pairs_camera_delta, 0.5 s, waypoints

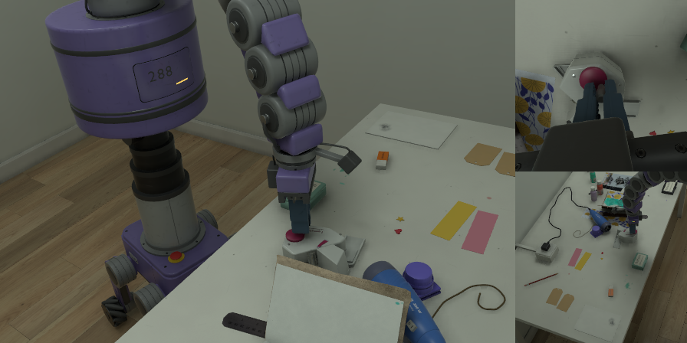R 74 87 891, 11 85 52, 20 -53 82, 11. Camera 624, -10 -84 -53

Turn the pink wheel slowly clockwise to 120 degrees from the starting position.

position x=-1 y=-8 z=-4 rotation rx=+0.0 ry=-0.1 rz=+0.1 grip=+36
